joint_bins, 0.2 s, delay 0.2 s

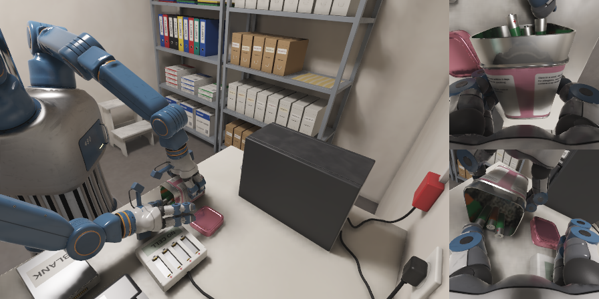R joints 75 73 37 92 49 35 -90, 498 -319 946, 73 62 -28, 68 -62 39, 115, tips 0 -72 116, 15 72 117, -15 68 119. L joints -50 100 -44 38 28 57 -13, 530 -227 954, 16 3 -99, -68 73 -9, 67, tips 0 47 116, 15 -42 117, -15 -42 117. Torso joints 344. Camera 579 -774 1426, 10 84 -53, 100 -8 6

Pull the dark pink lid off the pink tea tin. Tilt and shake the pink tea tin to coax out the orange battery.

128 123 127 130 130 129 135 254 128 128 128 128 128 128 128 128 128 119 116 132 161 137 99 115 116 128 128 128 128 128 128 128 128 128 128
